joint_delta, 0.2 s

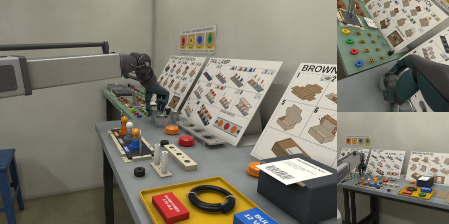R joints -39 94 256 6 -57 -9, 685 557 46, 0 1 -100, 68 73 1, 46, tips 15 15 122, 24 76 123, 6 76 122, -8 30 72, -16 31 63. Torso joints 510. Base. Camera 638 -459 282, 10 97 -23, 100 -9 3

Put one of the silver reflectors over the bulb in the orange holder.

R502516484489485517485t500513498i499493499m500493498r500499496l501499497 B500500500
